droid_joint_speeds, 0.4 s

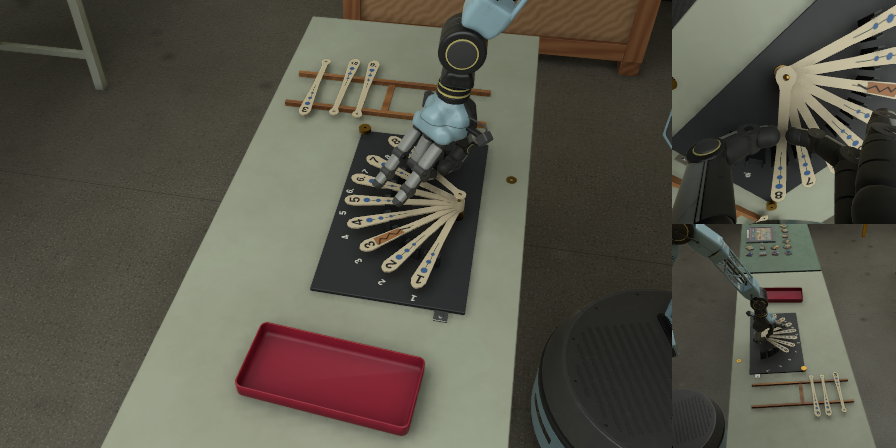R joints 23 28 10 123 2 24 -45, 608 -108 59, 12 7 -99, 86 49 14, 5, tips 0 -17 158, 30 117 164, 0 12 160, -30 117 163. Torso joints 507. Camera 855 937 1008, -3 -70 -71, -100 8 -4

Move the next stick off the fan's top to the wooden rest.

[0.01, -0.05, 0.01, -0.01, 0.01, 0.05, 0.00, 1.00, 0.000, 0.003, -0.002, 0.000, -0.016, 0.013, 0.000, -0.003, 0.000, 0.000, -0.016, 0.012, 0.000]
